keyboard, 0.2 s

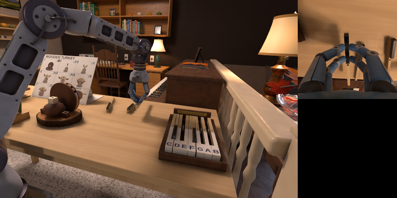R -41 257 779, -1 100 1, -98 -1 19, 6, tips 18 -12 146, 18 10 146, -18 11 146, -18 -11 146. Camera 344, 1 31 95, 100 -3 0

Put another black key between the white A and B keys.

> d24 r26 s27 x6
